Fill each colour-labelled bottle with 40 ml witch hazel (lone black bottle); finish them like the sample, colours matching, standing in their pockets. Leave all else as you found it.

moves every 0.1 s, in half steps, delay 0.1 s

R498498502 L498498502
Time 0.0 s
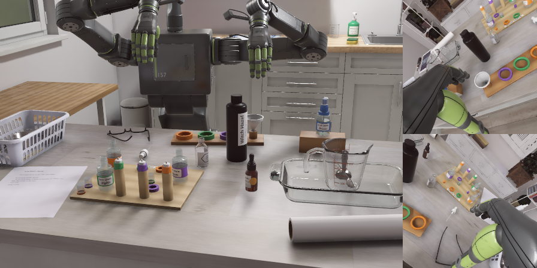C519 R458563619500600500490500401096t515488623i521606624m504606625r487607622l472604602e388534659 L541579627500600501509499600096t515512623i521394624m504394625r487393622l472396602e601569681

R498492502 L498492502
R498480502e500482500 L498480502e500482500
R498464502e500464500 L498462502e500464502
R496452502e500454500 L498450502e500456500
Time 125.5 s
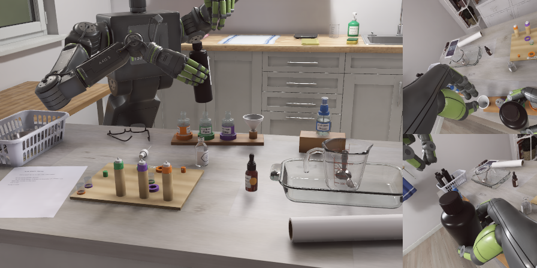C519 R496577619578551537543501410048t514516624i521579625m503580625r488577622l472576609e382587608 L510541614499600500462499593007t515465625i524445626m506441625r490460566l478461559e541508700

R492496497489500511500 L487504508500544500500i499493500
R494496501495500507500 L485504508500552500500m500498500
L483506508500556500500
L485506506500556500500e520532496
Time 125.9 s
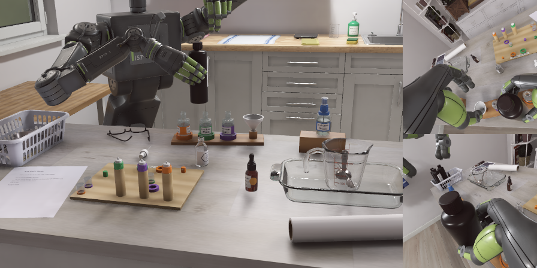C519 R494577617573560533543499410048t514516624i521579625m503580625r487577622l472576609e383584606 L507542614500600501492499600045t515483625i523423626m506423625r490460566l478461559e546513700

L483506506500556500500e515530492
L483504508500558500500e510530487
L483504508500558500500
L483506508500556500500
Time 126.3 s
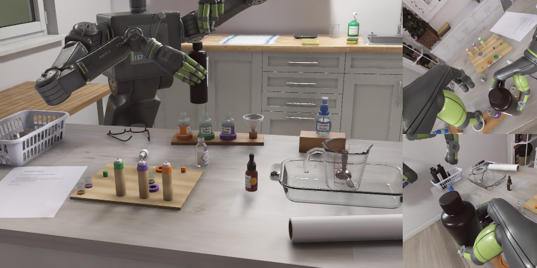C519 R494577617573560533543499410048t514516624i521579625m503580625r487577622l472576609e383583606 L504543615500600500529500596046t515483625i523423626m506423625r490460566l478461559e549520698

L483506508500556500500
L483506508500558500500
L483506506500558500500
L483506506500556500500
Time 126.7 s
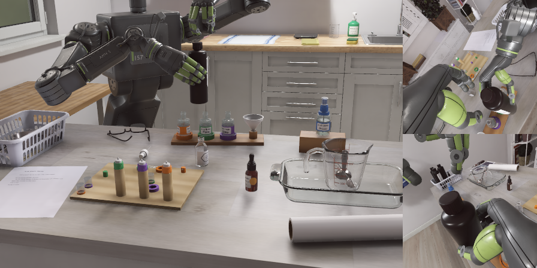C519 R494577617573560533543499410048t514516624i521579625m503580625r487577622l472576609e383583606 L500545617500600500571500571046t515483625i523423626m506423625r490460566l478461559e549527693

L483504508500556500500e478514464
L485504508500554500500e474510465
L487504508500546500500e474508467
L489504505500532500500
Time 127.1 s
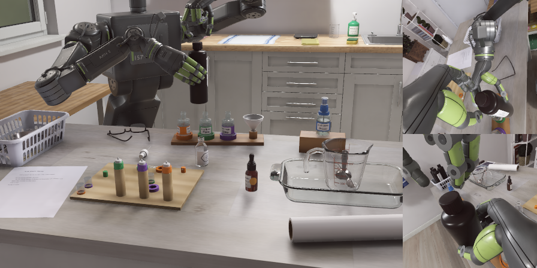C519 R494577617573560533543499410048t514516624i521579625m503580625r487577622l472576609e383583606 L497546617500600500593500536046t515483625i523423626m506423625r490460566l478461559e544530685

L493500505500520500500
L499498504500510500500
L500498504
hold
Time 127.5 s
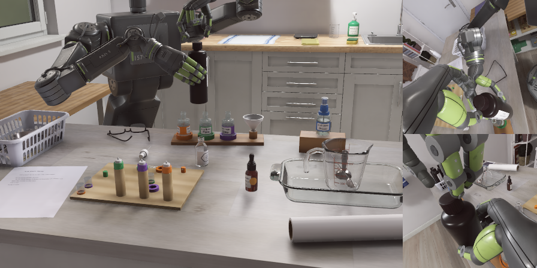C519 R494577617573560533543499410048t514516624i521579625m503580625r487577622l472576609e383583606 L496547618500600500598500519046t515483625i523423626m506423625r490460566l478461559e541531681

hold
L499504504
L499512506
L499522506500500498500
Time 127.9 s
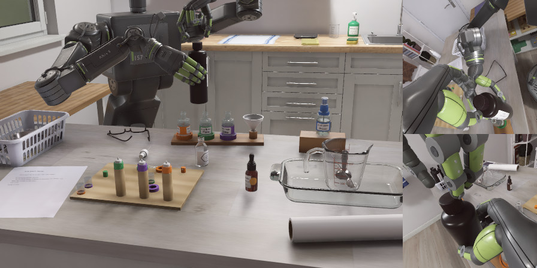C519 R494577617573560533543499410048t514516624i521579625m503580625r487577622l472576609e383583606 L495548618500600500598500519046t515483625i523423626m506423625r490460566l478461559e541532681

L501528506
L501526506
L500518504
hold
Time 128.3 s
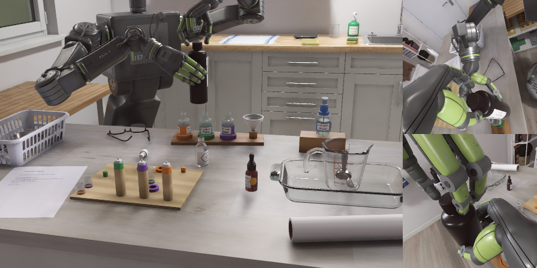C519 R494577617573560533543499410048t514516624i521579625m503580625r487577622l472576609e383584606 L495553619501600500598499519046t515483625i523423626m506423625r490460566l478461559e544535682

hold
hold
L498500502t500494500i500506500m500505500
L498500502500498500500
